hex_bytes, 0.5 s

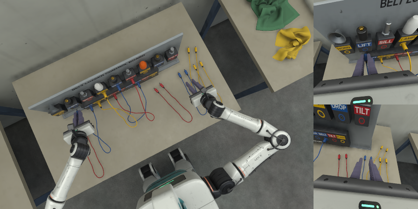R 188 1130 254, -32 71 63, 89 0 46, 25. L -396 1056 76, -32 70 63, 89 0 45, 12. Base. Camera 1284, 0 99 12, 100 0 0

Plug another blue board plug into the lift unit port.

800800800800800800CD08A280189D800800800F29800800800
